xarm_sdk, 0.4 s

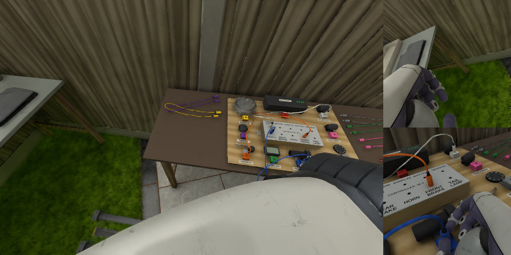R 165 -590 842, 67 11 -74, 23 -97 5, 3, tips 19 33 107, 19 58 109, 7 45 63, -10 43 55, -22 42 50. L 390 469 1136, 0 0 -100, -100 1 0, 10, tips 17 -29 107, 18 -65 108, 6 -43 74, -10 -40 66, -21 -40 59. Base. Head -22 55. Camera 116 -27 1473, 53 -22 -82, -38 -93 0
right.set_servo_cartesian([164.7, -589.7, 842.4, 175.8, -42.5, 16.0])
right.set_gripper_position(24)
right.move_thumb(18.8, 33.5, 107.0)
right.move_index(18.8, 57.6, 108.9)
right.move_middle(6.5, 44.7, 62.8)
right.move_ring(-10.0, 43.4, 55.2)
right.move_little(-22.0, 41.9, 50.2)
left.set_servo_cartesian([390.0, 469.2, 1136.5, -179.8, 0.1, -90.4])
left.set_gripper_position(87)
left.move_thumb(17.4, -29.0, 106.6)
left.move_index(17.9, -64.7, 107.8)
left.move_middle(6.2, -43.1, 74.4)
left.move_ring(-9.7, -40.1, 65.9)
left.move_little(-21.5, -39.5, 59.4)
base.move(0.0, 0.0, 0.0)
head.move(-22.2, 54.9)

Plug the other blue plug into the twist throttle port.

right.set_servo_cartesian([166.2, -590.2, 845.5, 175.7, -42.5, 16.1])
right.set_gripper_position(76)
right.move_thumb(17.7, 29.7, 106.4)
right.move_index(17.7, 63.6, 108.3)
right.move_middle(6.5, 43.0, 70.5)
right.move_ring(-10.0, 41.5, 60.2)
right.move_little(-21.0, 39.9, 55.2)
left.set_servo_cartesian([390.3, 469.0, 1136.5, -179.8, 0.1, -90.4])
left.set_gripper_position(89)
left.move_thumb(17.2, -28.9, 106.6)
left.move_index(17.4, -64.5, 107.9)
left.move_middle(6.1, -43.2, 74.1)
left.move_ring(-9.6, -40.2, 66.3)
left.move_little(-21.3, -39.6, 59.5)
base.move(0.0, 0.1, 0.0)
